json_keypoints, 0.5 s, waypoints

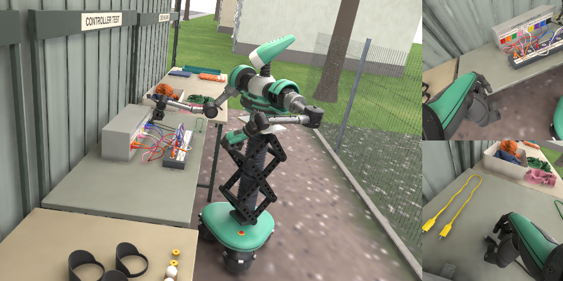R 510 -524 852, 35 -13 -93, -61 -78 -12, 14, tips 17 26 106, 17 67 108, 7 44 74, -10 40 66, -21 39 59. L 487 406 1040, -16 -25 -95, -86 51 1, 12, tips 17 -28 106, 17 -66 108, 7 -44 74, -9 -40 66, -21 -39 60. Base. Camera 1374 1583 1646, -51 -78 -36, -86 50 13
{"right": {"points": [467.9, -508.9, 962.8, 520.8, -510.8, 853.8, 500.0, -537.6, 849.5], "thumb": [17.0, 26.3, 106.2], "index": [17.5, 67.1, 107.9], "middle": [6.6, 43.9, 74.0], "ring": [-9.7, 40.1, 66.3], "little": [-21.1, 38.8, 59.5]}, "left": {"points": [506.3, 436.4, 1155.0, 473.5, 414.2, 1040.6, 501.2, 397.9, 1040.3], "thumb": [17.2, -27.9, 106.2], "index": [17.3, -66.3, 107.5], "middle": [6.6, -43.6, 74.4], "ring": [-9.4, -40.3, 66.3], "little": [-21.4, -38.7, 59.7]}, "base": [0.0, 0.0, 0.000]}

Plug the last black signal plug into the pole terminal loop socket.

{"right": {"points": [470.6, -500.3, 945.3, 523.2, -510.1, 836.6, 498.6, -533.0, 832.0], "thumb": [16.9, 26.6, 106.0], "middle": [6.6, 43.2, 73.4], "ring": [-9.8, 40.3, 65.8], "little": [-20.9, 38.8, 59.5]}, "left": {"points": [505.9, 436.2, 1155.3, 473.2, 414.0, 1040.9, 500.8, 397.7, 1040.6], "thumb": [17.4, -27.5, 106.1], "index": [17.9, -66.4, 107.3], "middle": [6.6, -43.7, 74.6], "ring": [-9.5, -40.4, 65.8], "little": [-21.2, -39.2, 59.5]}, "base": [0.2, -0.1, 0.000]}
